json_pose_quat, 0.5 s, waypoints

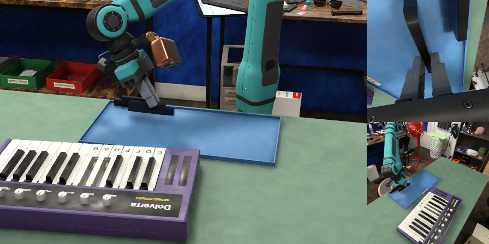R 447 -160 53, -6 47 -88, -99 -11 1, 10. Camera 1556 345 660, -82 -31 -48, -35 94 -1
{"arm": {"position": [0.447, -0.160, 0.053], "rotation": [0.162, -0.722, 0.647, 0.186], "gripper": 0.010}}

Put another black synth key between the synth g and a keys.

{"arm": {"position": [0.567, -0.151, 0.087], "rotation": [0.210, -0.511, 0.823, 0.132], "gripper": 0.000}}
